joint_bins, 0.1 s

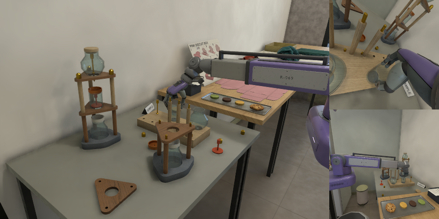R joints 21 85 148 34 -69 -69, 710 -144 108, 0 0 -100, 77 64 0, 49, tips 15 15 122, 24 78 123, 7 79 123, -8 30 72, -17 31 63. Torso joints 602. Base. Camera 355 941 587, 32 -86 -40, -93 -36 2

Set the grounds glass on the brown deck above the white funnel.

128 130 128 128 126 129 92 128 128 128 128 128 128 127 127 128 128 128 127 128 128 127 128 128 128 128
